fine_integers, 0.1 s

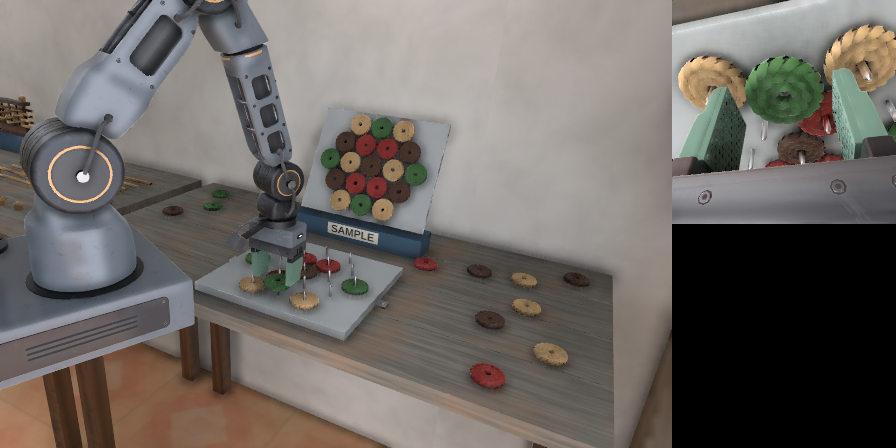R 386 -17 71, 0 0 -100, -39 92 0, 62. Base. Camera -100 -742 524, 61 70 -37, 77 -64 6
38617,-1746,7061,6268,-30771,-17,6237,0,0,0

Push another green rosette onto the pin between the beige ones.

38608,-1753,7041,6265,-30767,-20,3837,0,0,0
